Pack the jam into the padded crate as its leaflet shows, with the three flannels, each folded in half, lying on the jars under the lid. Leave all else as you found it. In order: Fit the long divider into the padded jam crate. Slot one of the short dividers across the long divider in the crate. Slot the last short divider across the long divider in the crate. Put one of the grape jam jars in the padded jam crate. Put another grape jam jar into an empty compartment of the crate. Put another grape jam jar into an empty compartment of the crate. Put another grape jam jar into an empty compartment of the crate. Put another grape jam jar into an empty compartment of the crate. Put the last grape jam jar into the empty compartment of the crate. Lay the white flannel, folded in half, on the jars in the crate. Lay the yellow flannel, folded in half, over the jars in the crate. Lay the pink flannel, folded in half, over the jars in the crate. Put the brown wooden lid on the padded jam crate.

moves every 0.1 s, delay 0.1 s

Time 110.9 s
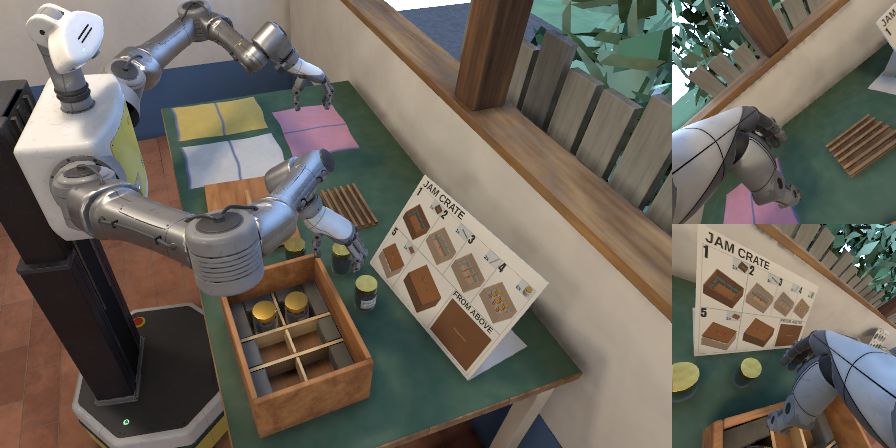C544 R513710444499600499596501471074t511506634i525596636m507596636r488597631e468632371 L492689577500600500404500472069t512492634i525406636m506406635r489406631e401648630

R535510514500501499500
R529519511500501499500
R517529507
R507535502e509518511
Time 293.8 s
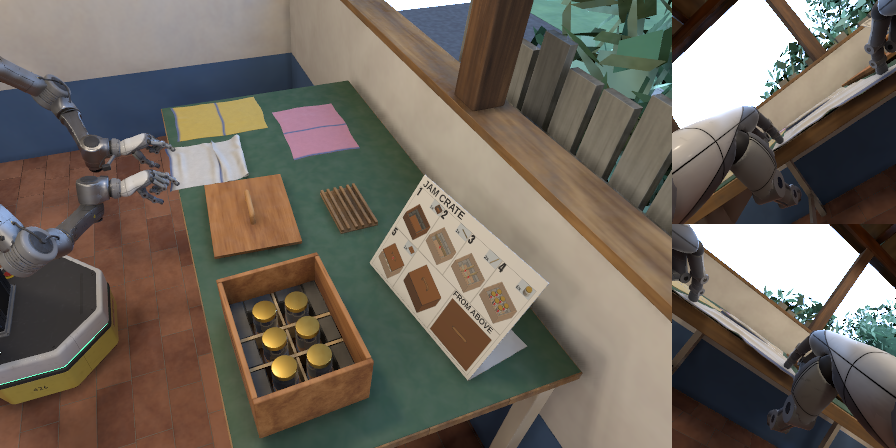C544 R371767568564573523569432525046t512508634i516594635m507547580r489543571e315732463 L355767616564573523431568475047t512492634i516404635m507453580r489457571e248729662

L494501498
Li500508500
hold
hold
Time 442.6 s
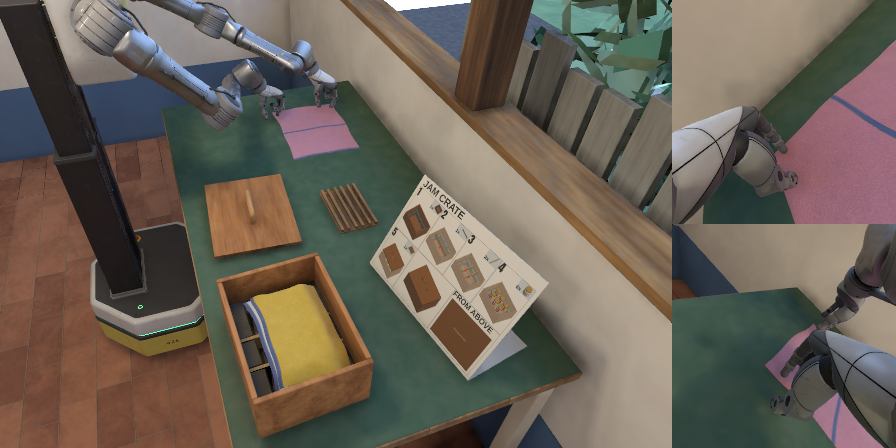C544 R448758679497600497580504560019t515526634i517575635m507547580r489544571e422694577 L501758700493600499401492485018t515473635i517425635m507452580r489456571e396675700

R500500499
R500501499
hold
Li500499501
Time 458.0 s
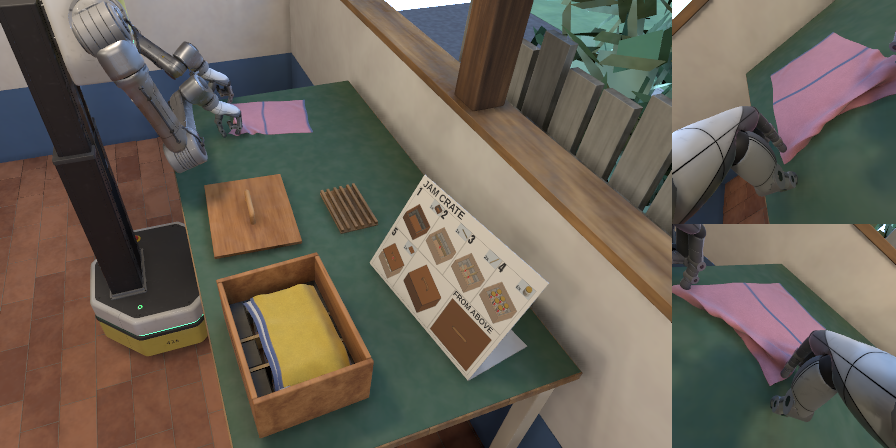C544 R413758646497600499590503543018t515526634i516575636m507547580r489544571e400713548 L395758701496600498406496466020t515473635i516422636m507453580r489456571e294682723

R495494500499502502500i501496499 L498498499i501509499
R494492502500503502500 L499496499501500502500
R493493503500504501500i500502500 L499494499i500502499
R492495503500504500500i499504500 L499493498i500496500
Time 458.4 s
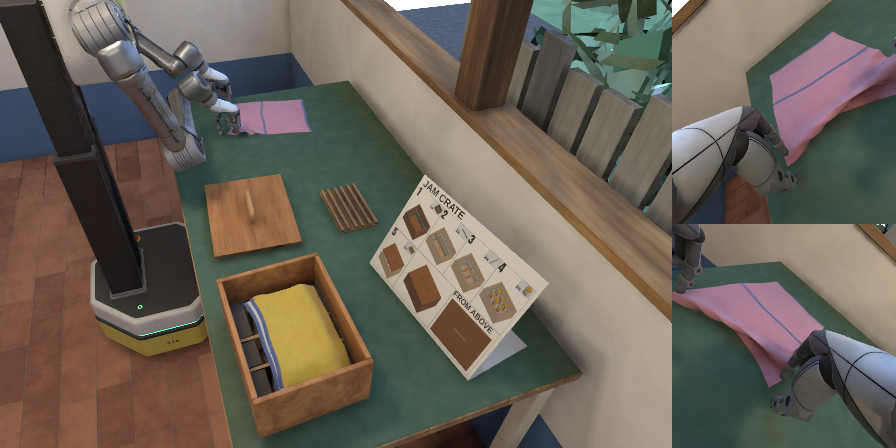C544 R411756647495600498592505540016t515526634i517571635m507547580r489544571e398713549 L395757701495600498406495466015t515473635i517431635m507453580r489456571e294682723

R492496504500504500500 L497494497i500494501
R493497503500504500500 L496496497i500495501
R495498502 L497497497
R497499500500501500500
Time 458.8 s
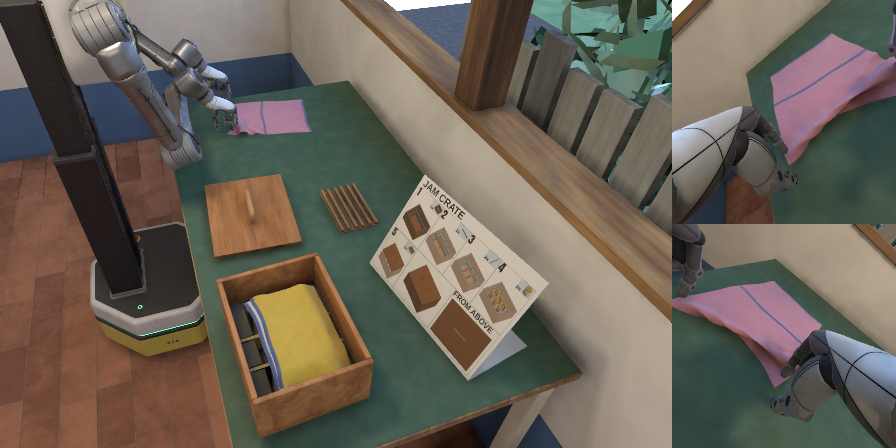C544 R408755648495600498594505534018t515526634i516574635m507547580r489544571e395714552 L394755700494600499406494466018t515473635i517426636m507452580r489456571e293681724

hold
R499499499
L499499499
hold
R500500499
L500499499
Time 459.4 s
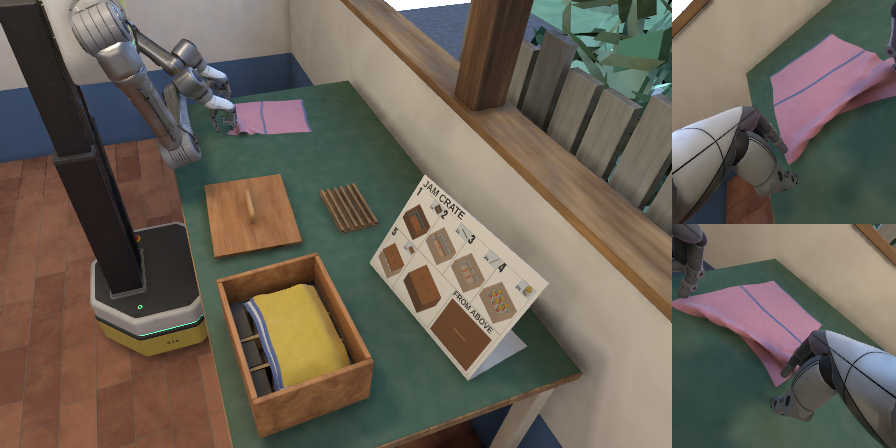C544 R407755649495600498594505534018t515526634i516574635m507547580r489544571e394714553 L393755700494600499406494466018t515473635i517425636m507452580r489456571e293680724

R501499499 L501499499 B499501500
R502499499 L502499498 B498501500
R502499499 L502500498 B497501500
R502499498 L502499499 B497501500
R503499498 L503499499 B497502500
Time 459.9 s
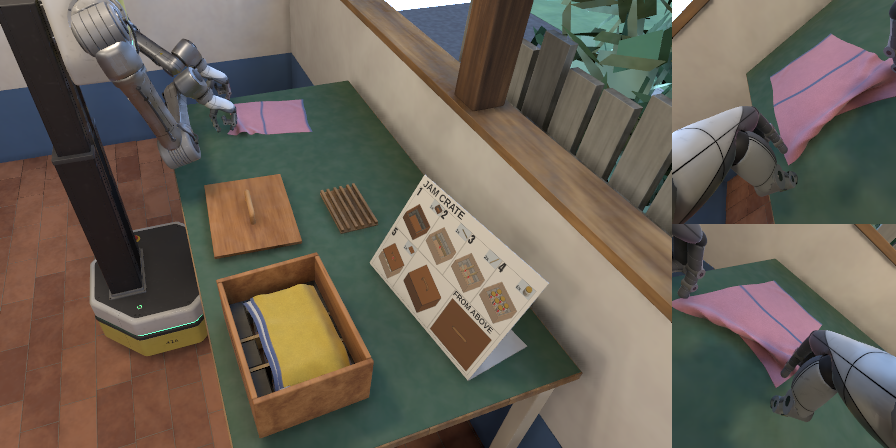C544 R407755649495600498594505534018t515526634i516574635m507547580r489544571e394714553 L394755700494600499406494466018t515473635i517425636m507452580r489456571e293681723

R504500498 L504499498 B496502500
R505500498 L505500498 B496502500
R505499498 L505499498 B495502500
R505499498 L506498498 B495503500
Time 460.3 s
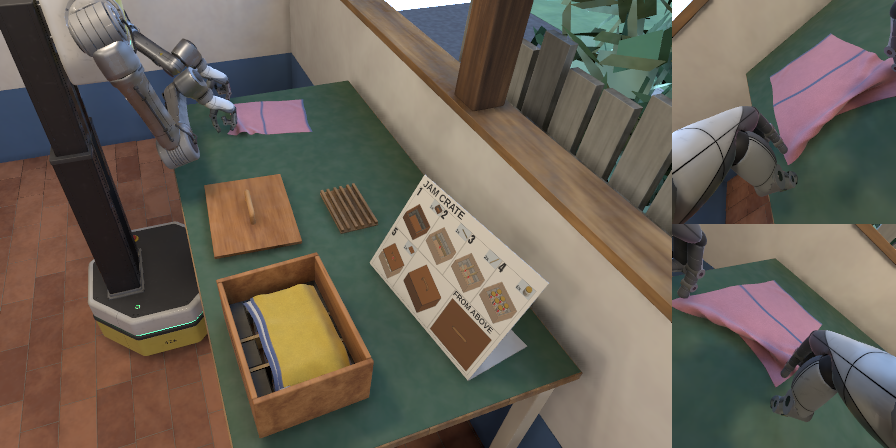C544 R408755648495600498594505534018t515526634i516574635m507547580r489544571e393714553 L394755700494600499406494466018t515473635i517425636m507452580r489456571e293682724

R506499498 L506499498 B494503500
R507499498 L507499499 B493504500
R508499498e508498500 L507499498 B493504500
R507499498e508497500 L507499498 B493504500
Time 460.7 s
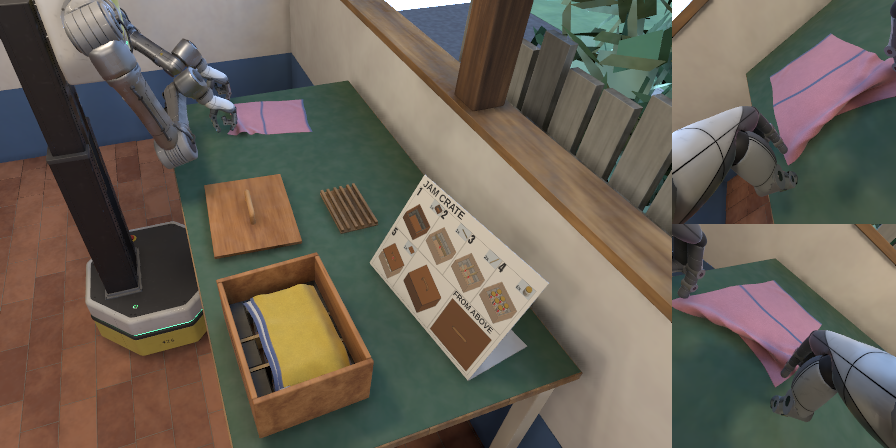C544 R408755648495600498594505534018t515526634i516574635m507547580r489544571e391713553 L394755700494600499406494466018t515473635i517425636m507452580r489456571e293683724

R509500498 L509499498 B492504501
R510500497 L510499497 B491504500
R509499497 L509499497 B491504500
R509498497 L510499497 B491505500
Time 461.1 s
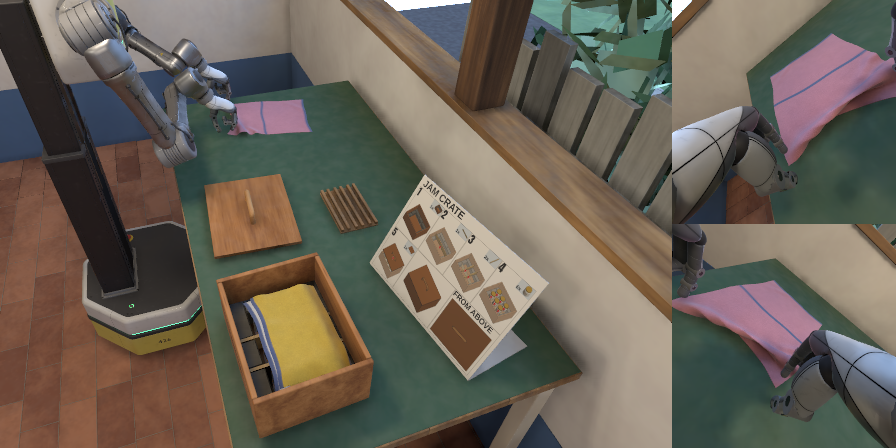C544 R408755649495600498594505534018t515526634i516574635m507547580r489544571e390712552 L394755700494600498406494466018t515473635i517425636m507452580r489456571e292685724

R510499498 L511499498 B490505500
R511500498 L511499498e512502502 B490505500
R512499497 L511499497e513502502 B489506501
R513499497 L512499497 B489506501
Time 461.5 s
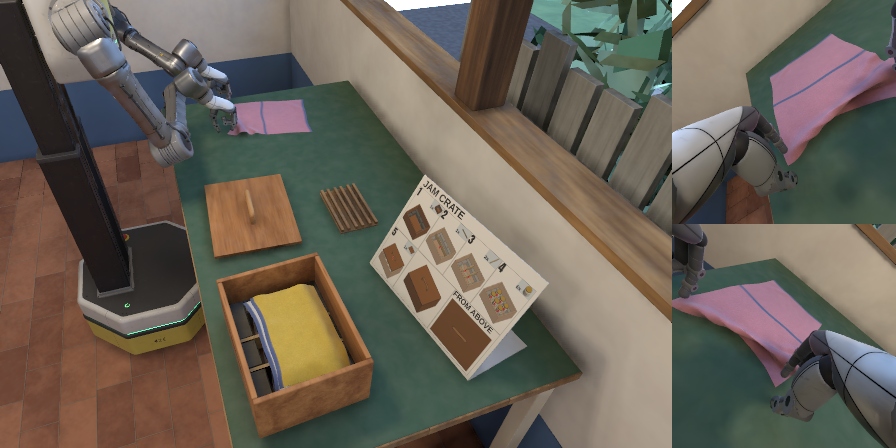C544 R408755648495600498594505534018t515526634i516574635m507547580r489544571e388712552 L394755700494600498406494466018t515473635i517425636m507452580r489456571e292687725

R512499497500501500500 L512499498 B488506500
R513499497 L513498497 B488506500
R513499497500500500500 L514498496 B488506500
R513499497 L514499497 B488507500
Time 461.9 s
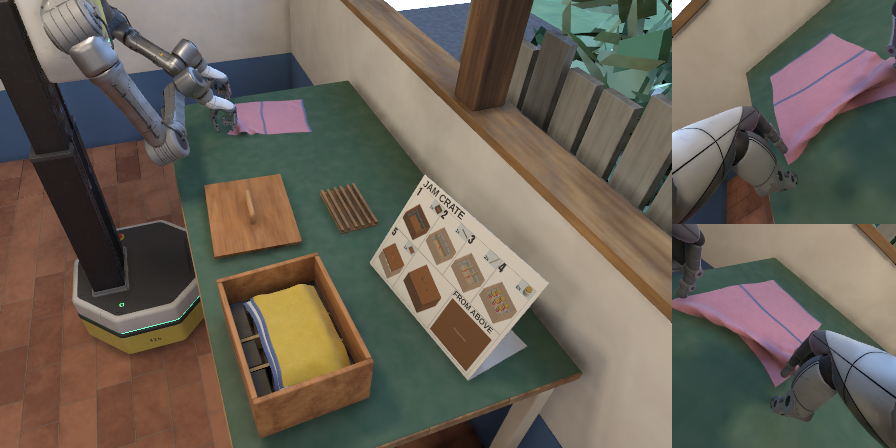C544 R408755648495600498594506533018t515526634i516574635m507547580r489544571e385711552 L394755700494600499406494466018t515473635i517425636m507452580r489456571e292688725

R515499497 L514499497 B487507500
R515499497e511496498 L514499497 B486507500
R514499497e511496498 L514499497 B486507500
R515499496e509496498 L516498497 B486507500
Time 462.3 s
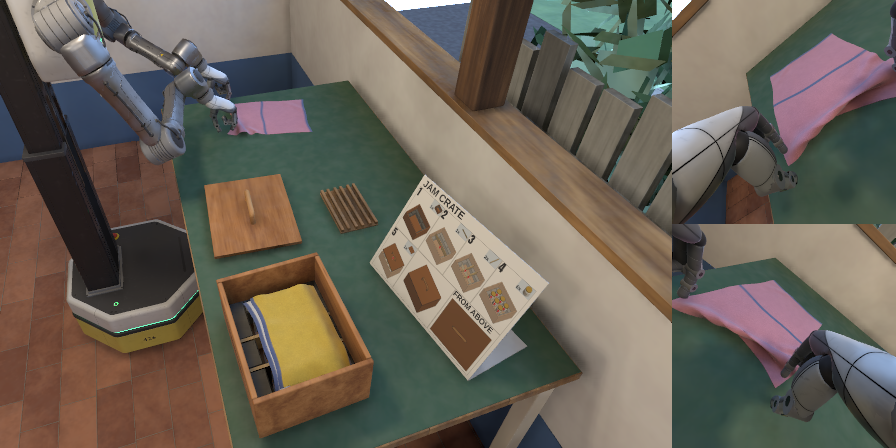C544 R408755649495600498594506534018t515526634i516574635m507547580r489544571e382709552 L394756700494600498406494466018t515473635i517425636m507452580r489456571e292691725

R515499497e508496499 L516499497 B486507501
R516499497e509496499 L516499497 B486507501
R516499497 L516499497 B485508500
R516499496 L516498497 B485508500
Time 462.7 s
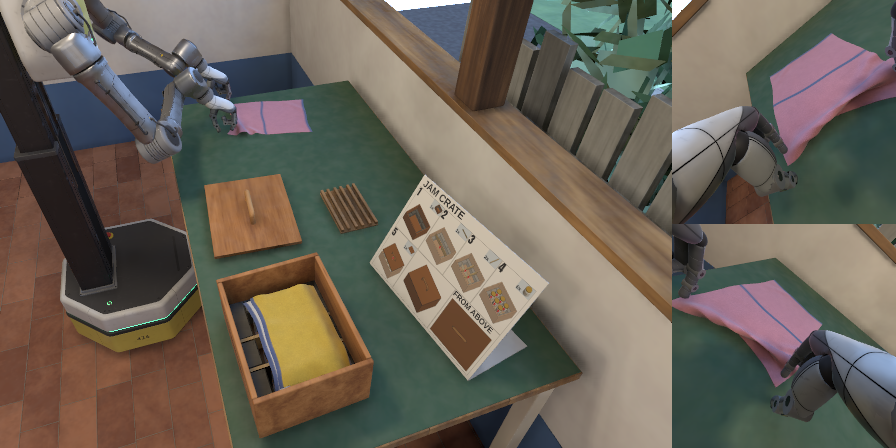C544 R408755649495600498594506534018t515526634i516574635m507547580r489544571e379708552 L394756700494600498406494466018t515473635i517425636m507452580r489456571e291692725

R516499496 L516498496 B485508500
R517499496 L517498497 B485508500
R518499497 L518499496 B484508500
R517499497 L517499496 B484508501
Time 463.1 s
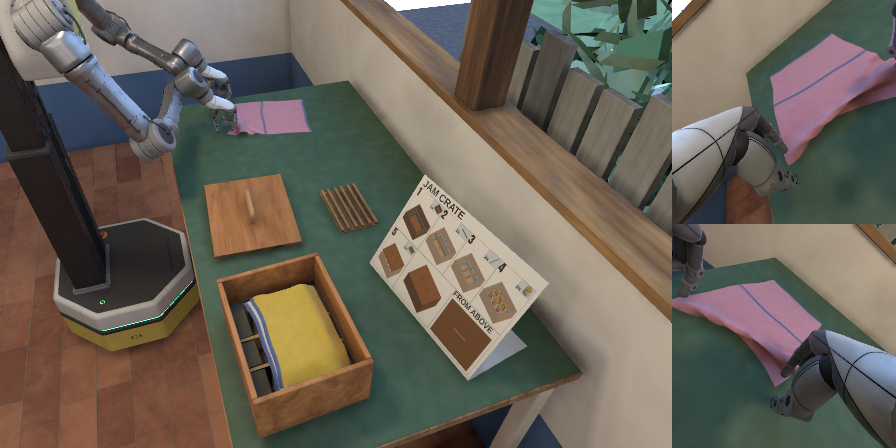C544 R408755648495600498594506534018t515526634i516574635m507547580r489544571e375706552 L394755700494600498406494466018t515473635i517425636m507452580r489456571e291694725

R517499496 L516499496 B484508501
R517499496 L517498496e519499498 B484508500
R517499497 L518499497 B484508500
R517499497e511493500 L518499497 B484508500
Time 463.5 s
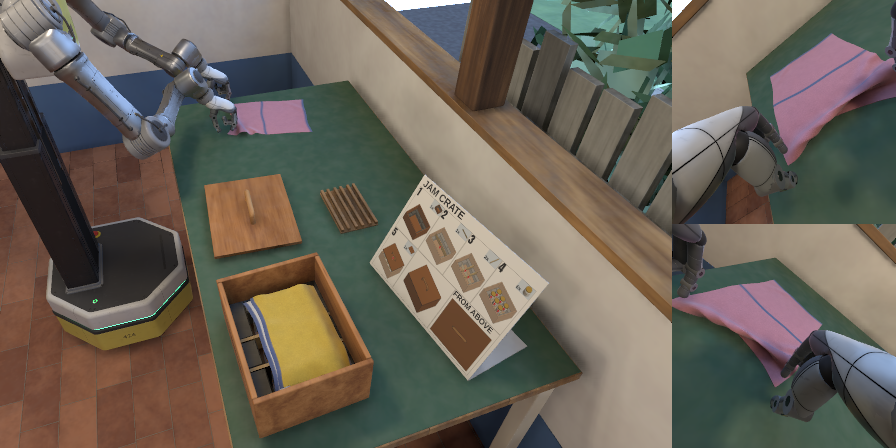C544 R408755648495600498594506534018t515526634i516574635m507547580r489544571e371704553 L394755700494600498406494466018t515473635i517425636m507452580r489456571e290695724

R518499496 L517499496 B484508500
R518499496 L518498496500501499500 B484509500
R517499496 L517498497 B484509500
R517499497 L518498497 B484508500
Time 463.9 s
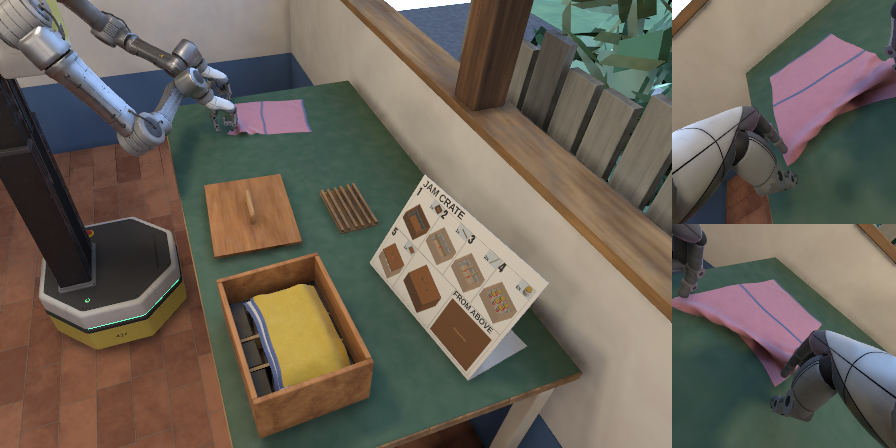C544 R408755648495600498594506534018t515526634i516574635m507547580r489544571e367702553 L394756699494600498406494466018t515473635i517425636m507452580r489456571e290695723

R517499496500501500500 L517499497 B484508501
R518499496 L518498496 B484508501
R518499497 L517499496 B484508500
R517498497 L517499497 B484508500
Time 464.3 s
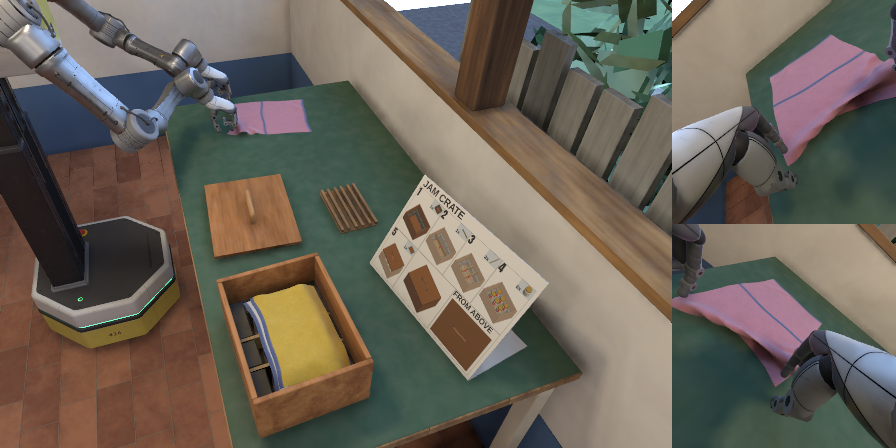C544 R408755648494600498594506533018t515526634i516574635m507547580r489544571e363700555 L394755700495600498406494466018t515473635i517425636m507452580r489456571e289695722

R517499496 L517499496 B484509500
R517499496e510493500 L517498497 B484509500
R517499496 L517498497 B484508500
R517498497 L517499497 B484508501
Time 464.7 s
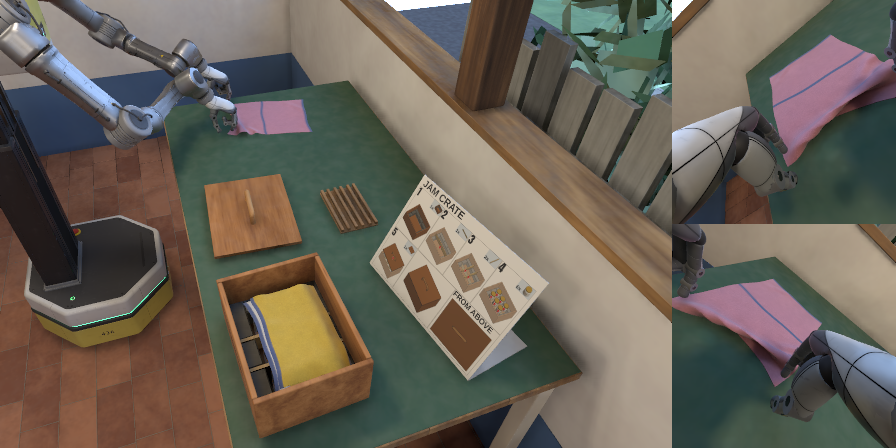C544 R408755648494600498594506533018t515526634i516574635m507547580r489544571e358698556 L394755699494600498406494466018t515473635i517425636m507452580r489456571e289695720

R516498496 L517499496 B485508501
R516499497 L516499496 B485508500
R516499498 L516498497e519494495 B485507500
R515499497 L515498497 B485507500
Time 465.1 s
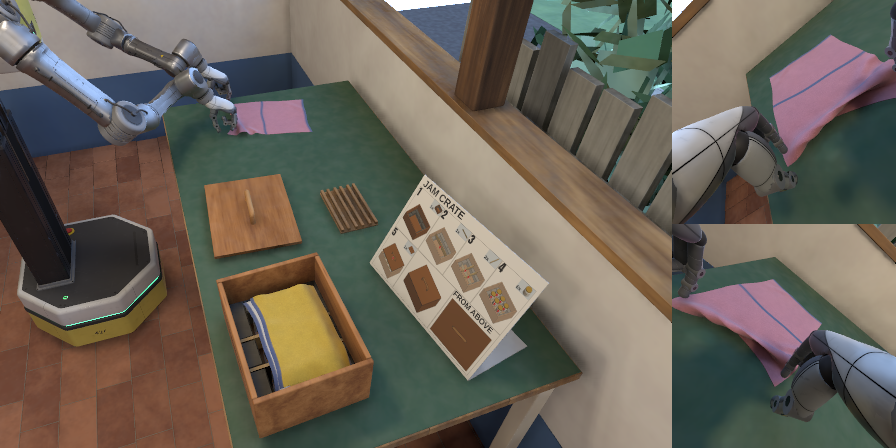C544 R408755648494600498594506534018t515526634i516574635m507547580r489544571e354695558 L394755699495600498406494466018t515473635i517425636m507452580r489456571e288694718

R515498496 L515498497 B485508500
R515499496 L515499497 B486508500
R515498498 L515499498 B486507501
R515499498 L515499497 B486507501
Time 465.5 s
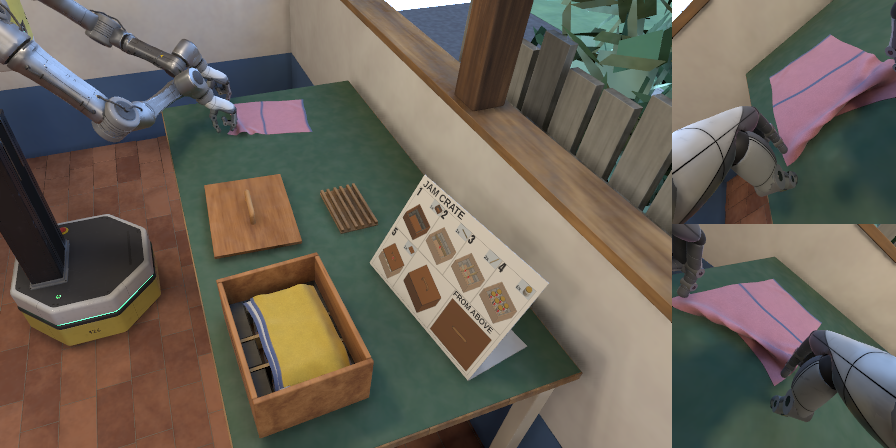C544 R408755648494600498594506534018t515526634i516574635m507547580r489544571e349693560 L394755699495600498406494466018t515473635i517425636m507452580r489456571e288692716

R514499497 L514498497 B487507500
R513499497 L513498497 B488507500
R513499497 L514498498 B487506500
R513499498 L513499498 B487506500
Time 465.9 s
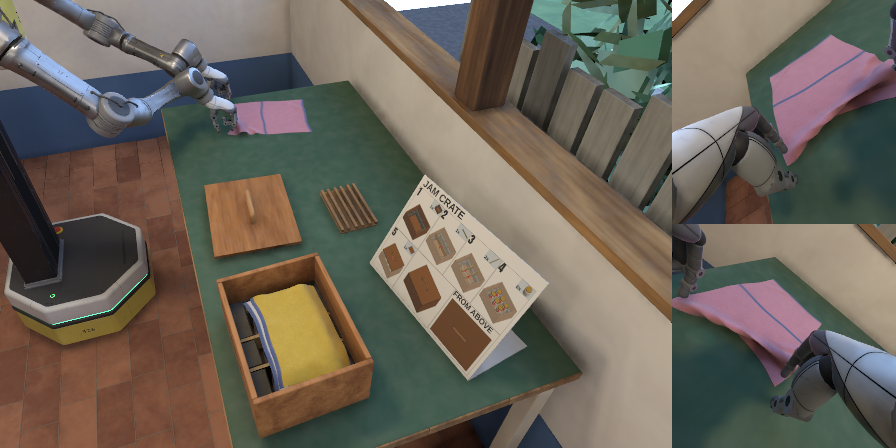C544 R408755648494600498594506534018t515526634i516574635m507547580r489544571e345691562 L394755699495600498406494466018t515473635i517425636m507452580r489456571e287691714

R512498497 L512498497 B488506500
R512498497e507493505 L512498497 B489506500
R512499498e507493505 L512499498 B489506500
R511499498e505494506 L511499498 B489506500
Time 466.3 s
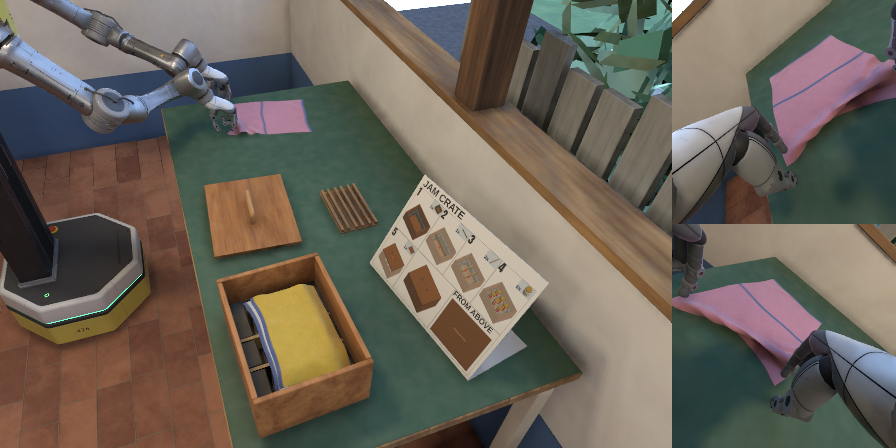C544 R408755648494600498594506534018t515526634i516574635m507547580r489544571e342689564 L394755699494600498406494466018t515473635i517425636m507452580r489456571e287689711

R510499497e503495506 L510499498 B490505500
R509498498e503495507 L509498498 B490505501
R510499498e503495508 L510498497 B491505501
R509499498e504495507 L509499498 B491504500
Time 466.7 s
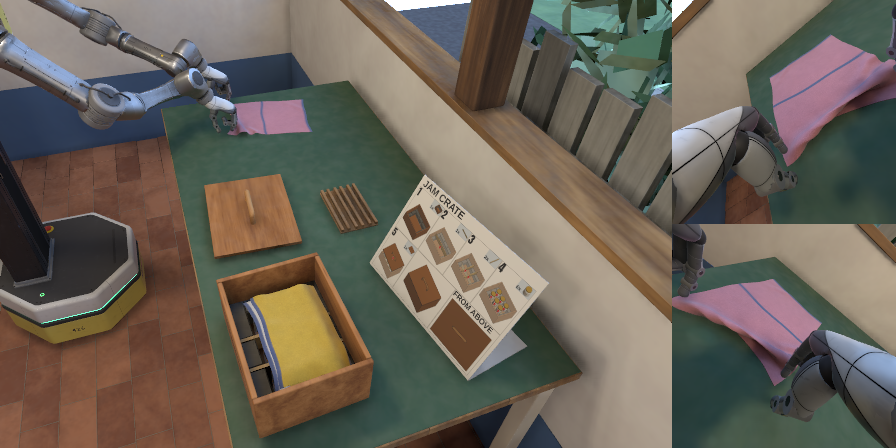C544 R408755648494600498594506534018t515526634i516574635m507547580r489544571e339687566 L394755699495600498406494466018t515473635i517425636m507452580r489456571e286687709

R508499498 L508499499 B492504500
R508499498 L508499498 B492504500
R507498499 L507498498 B492504500
R506498499 L506498499 B493504500
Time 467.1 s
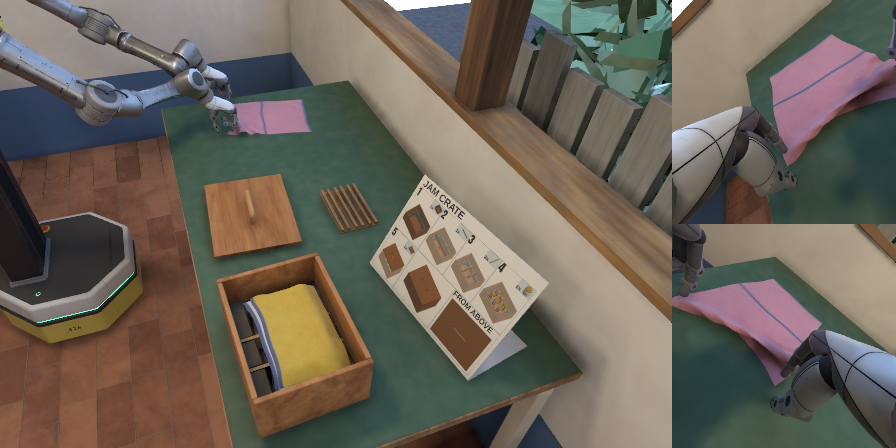C544 R408755648494600498594506534018t515526634i516574635m507547580r489544571e336685568 L394755699495600498406494466018t515473635i517425636m507452580r489456571e286686706

R506498498 L506498499 B494504500
R506499498 L506499498 B494503500
R505499498 L505499498 B494502500
R504498498 L504498498 B495502500
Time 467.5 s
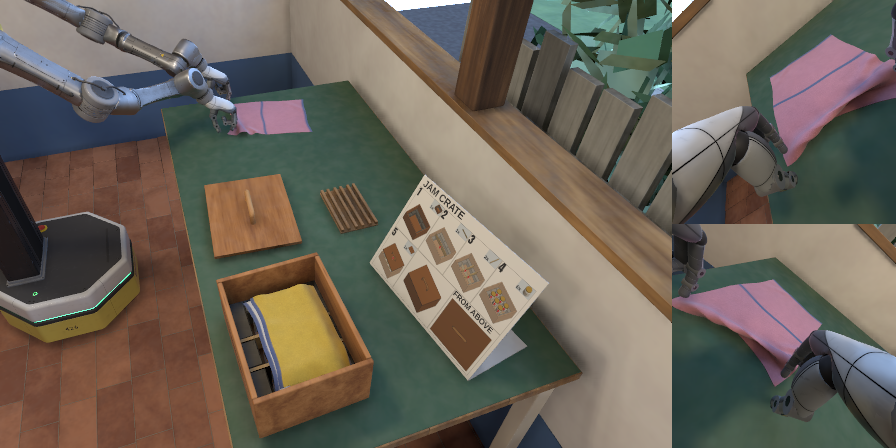C544 R408755648494600498594506534018t515526634i516574635m507547580r489544571e334684570 L394756699495600498406494466018t515473635i517425636m507452580r489456571e286684704

R504498499 L503498499 B496502500
R503499500 L503499499 B497502500
R502499499 L502499500 B497502500
R502499499 L502499499 B497502500
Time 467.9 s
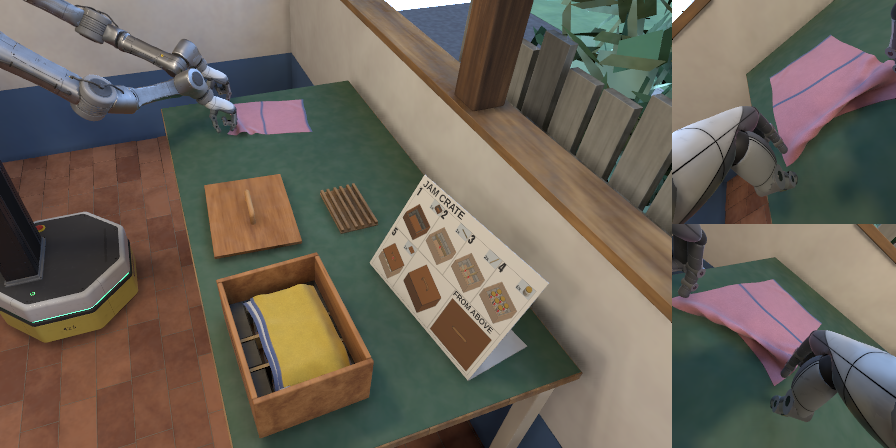C544 R408755648494600498594506534018t515526634i516574635m507547580r489544571e333683572 L394755699495600498406494466018t515473635i517425636m507452580r489456571e287683702

hold
R500498499 L500498499 B498501500
hold
R500499499
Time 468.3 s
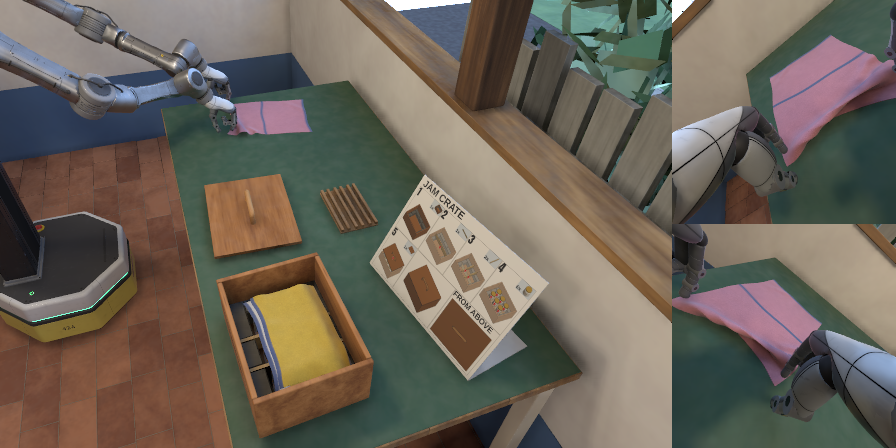C544 R407755648495600498594506534018t515526634i516574635m507547580r489544571e332683572 L394755699495600498406494466018t515473635i517425636m507452580r489456571e286682701

hold
hold
hold
hold
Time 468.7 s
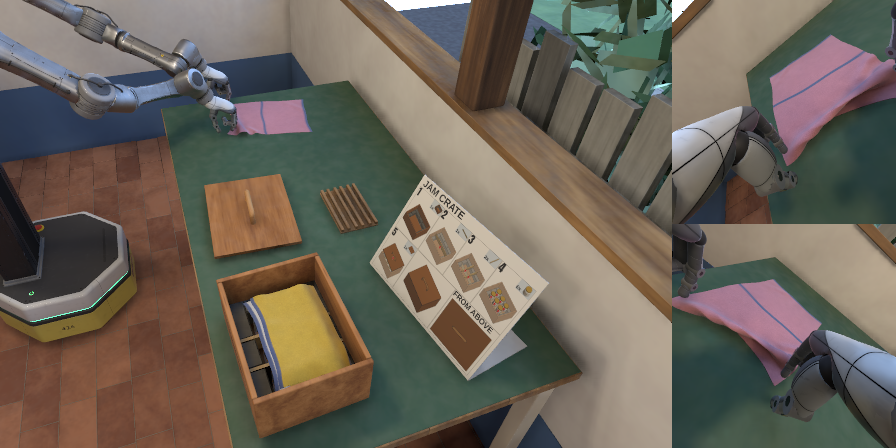C544 R408755648495600498594506534018t515526634i516574635m507547580r489544571e332683572 L394755699495600498406494466018t515473635i517425636m507452580r489456571e286682701

R497499500 L496499499
R496501502 L494500498
R496502503500500499500 L494501498
R497502502 L495502497500500499500
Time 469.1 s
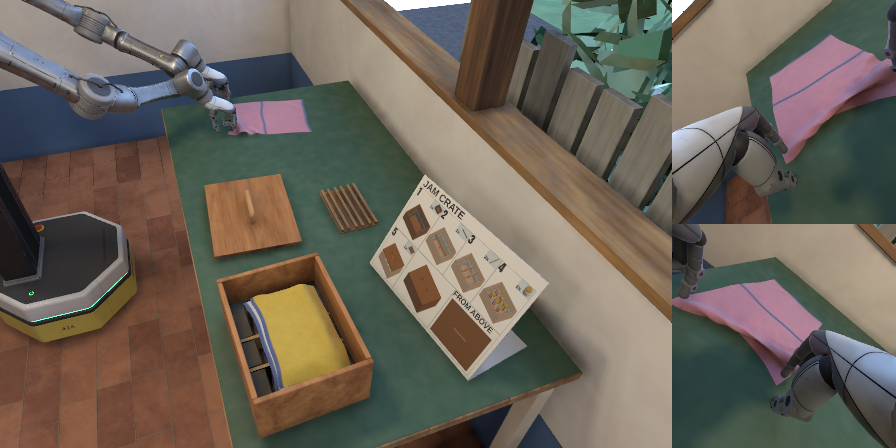C544 R407756648495600498594506534018t515526634i516574635m507547580r489544571e331683573 L393756699495600498406495466018t515473635i517425636m507452580r489456571e285683702

R497503501 L496503498
R498503500 L498503499
R499502500501500500500 L499501499
hold
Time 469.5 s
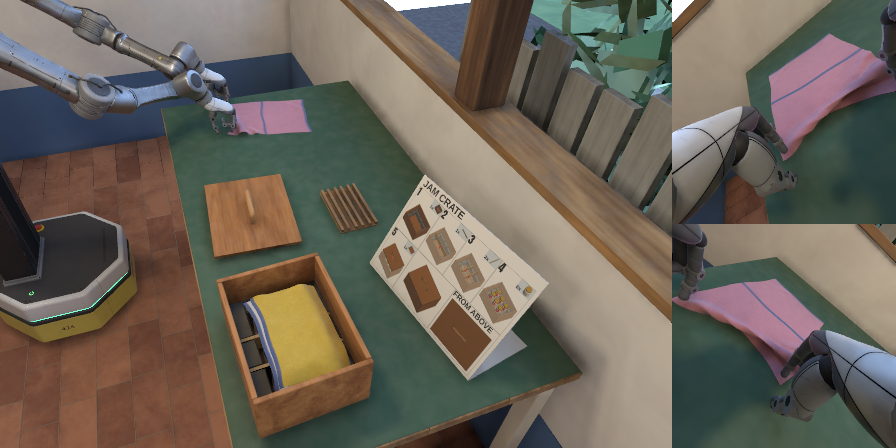C544 R407757649495600498594505534018t515526634i516574635m507547580r489544571e330684574 L392757698496600498406495466018t515473635i517425636m507452580r489456571e284684702

hold
R498498499
hold
hold
hold
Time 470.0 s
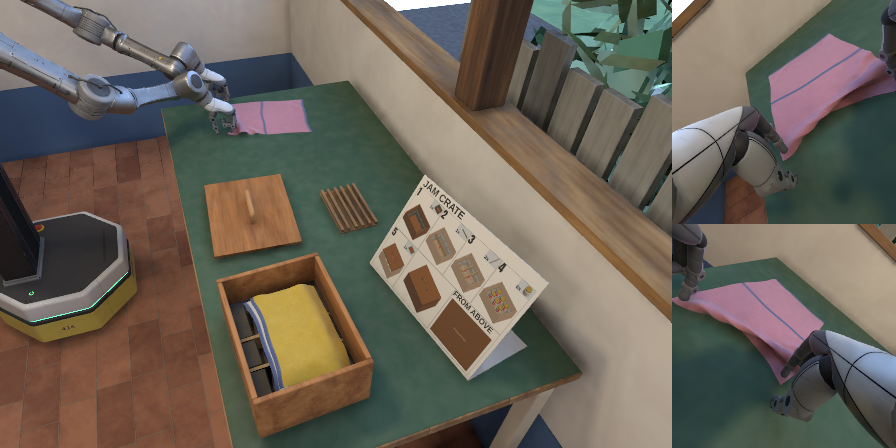C544 R407758649495600499594505534018t515526634i516574635m507547580r489544571e330684573 L392757698496600498406495466018t515473635i517425636m507452580r489456571e284684702

hold
L498499500
R498498501
hold
L498498500
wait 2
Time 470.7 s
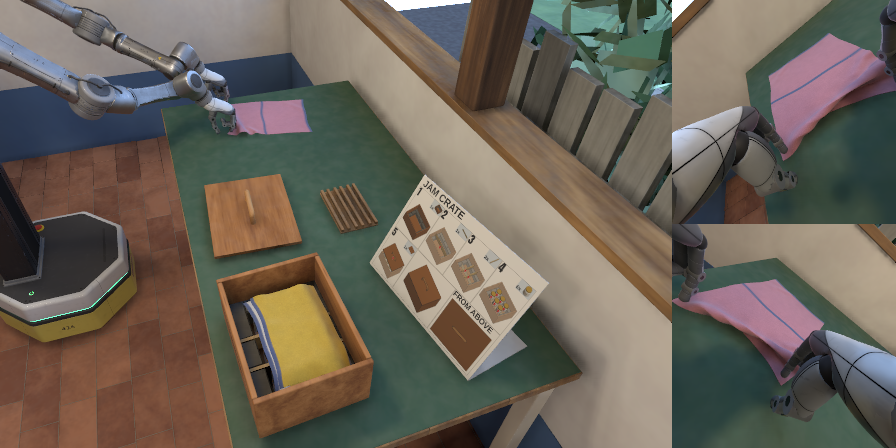C544 R406757649495600499594505534018t515526634i516574635m507547580r489544571e330684574 L392757698496600498406495466018t515473635i517425636m507452580r489456571e284684702

R499499499
R499500499 L499500499
R499501499 L499501499
R498501500 L498501499
R498501500 L498501500
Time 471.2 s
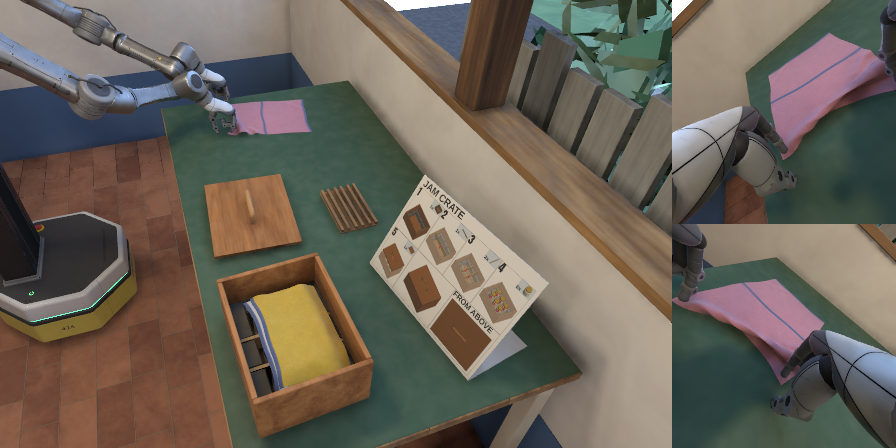C544 R406758649495600499594505534018t515526634i516574635m507547580r489544571e330684574 L392758698496600498406495466018t515473635i517425636m507452580r489456571e284684702

R499501499 L498501500
R499502499 L498502500
Ri500501501
Li499500500
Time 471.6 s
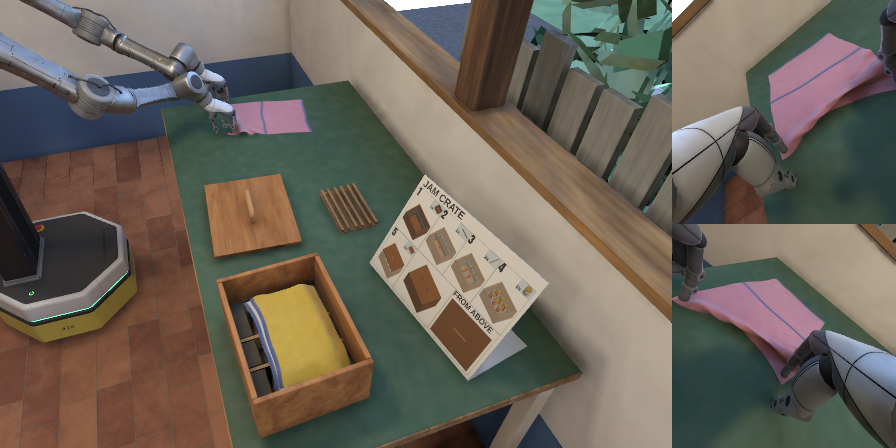C544 R406758649496600499594505534018t515526634i516574635m507547580r489544571e330684574 L392758698496600498406496466018t515473635i517425636m507452580r489456571e284684701

hold
hold
R498502499i500502501
R494502496 L496501500500500501500
R491502492 L494501499i500499500
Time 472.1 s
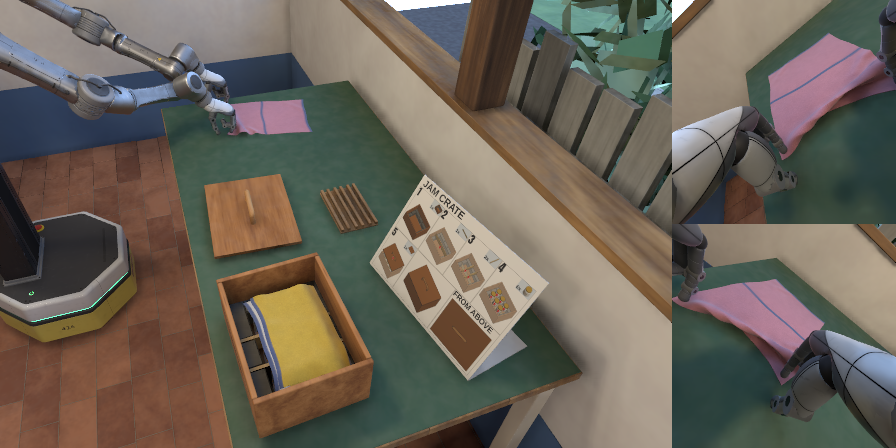C544 R406758649496600499594504534018t515526634i516575636m507547580r489544571e330684574 L392758698496600498406496466018t515473635i516425635m507452580r489456571e284684701

R489502490499500501500i500501500 L493501498
R488502488i500498499 L492501498
R488502488i500495499 L491502498i500503499
R488501489i500493499 L491501498i500505499
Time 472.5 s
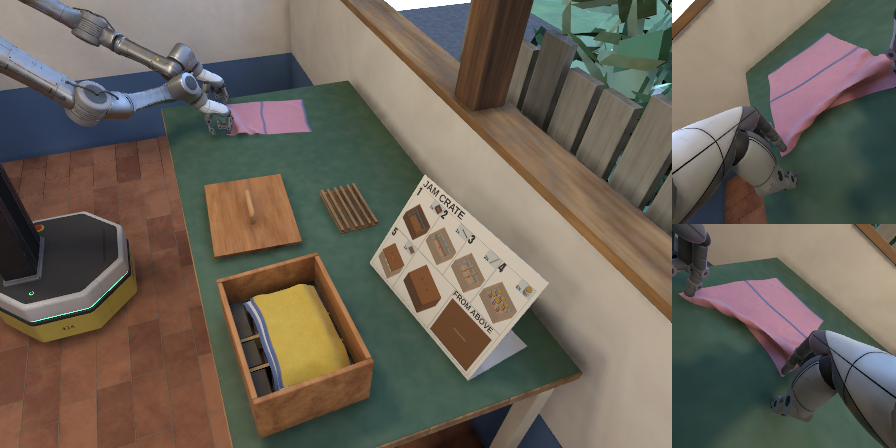C544 R402758646496600499594504534021t515526634i516580636m507547580r489544571e329687568 L390758698496600499406496466021t515473635i516421636m507452580r489456571e282686703

R489501490i500493499 L491501497499500502500i500507499
R490501491i500493499 L490501497i501507499
R490500493 L488501496i501507499
R491500494 L486501496
